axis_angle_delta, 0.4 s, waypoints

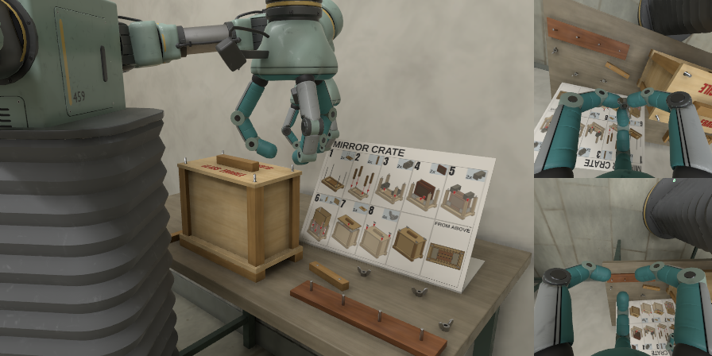R 456 -219 1158, 0 0 -100, -34 94 0, 37, tips 0 -26 133, 23 13 133, -23 13 133. L 489 119 1098, 0 0 -100, -99 -15 0, 10, tips 0 15 132, 10 -6 133, -11 -6 132. Base. Camera 469 -686 1261, -9 96 -26, 100 9 -1

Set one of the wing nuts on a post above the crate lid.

right position: 0.0 0.0 0.0; rotation: -0.35 -0.92 -0.15 0.1; gripper: 3.7; thumb: 0.0 -0.1 0.0; index: 0.0 0.0 0.0; middle: 0.0 0.0 0.0
left position: 0.0 0.0 0.0; gripper: 0.0; thumb: 0.0 -0.4 -0.2; index: -0.3 0.3 -0.2; middle: 0.3 0.4 -0.2
base: 0.8 -2.2 8.3
